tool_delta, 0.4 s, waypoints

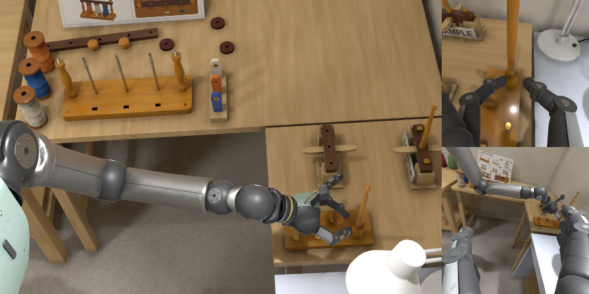R -193 1201 323, 8 20 98, 95 -30 -2, 126, tips 0 -75 145, 23 74 147, 0 74 147, -23 74 147. L 164 1393 701, 83 56 6, 7 1 -100, 22, tips 0 21 144, 23 -102 129, 0 -19 147, -23 -102 129. Camera 1492, -7 83 55, 100 8 0

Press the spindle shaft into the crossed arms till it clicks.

R500500500500500500500 L504495512501499500501t500500500i500500500m500500500r500500500
